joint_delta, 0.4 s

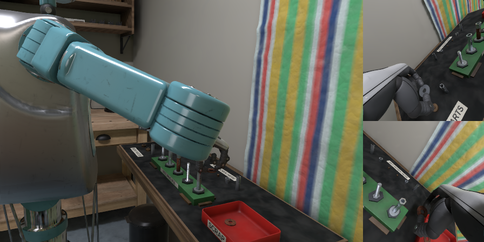R joints 65 57 -82 127 33 -71 76, 438 -196 118, 0 7 -100, 100 3 0, 14, tips 17 26 107, 17 66 108, 7 45 63. L joints 92 79 -114 115 64 -30 33, 433 323 110, -4 -13 -99, -95 30 -1, 12, tips 18 -27 107, 18 -65 108, 6 -44 65. Torso joints 381. Base. Camera 37 -815 422, 43 88 -21, 90 -43 4

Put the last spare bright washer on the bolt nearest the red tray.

R447631474414484697401486t500505498i501494498m500500500 L476352549566382416676488t500495497i501506497m500499498 B500500500
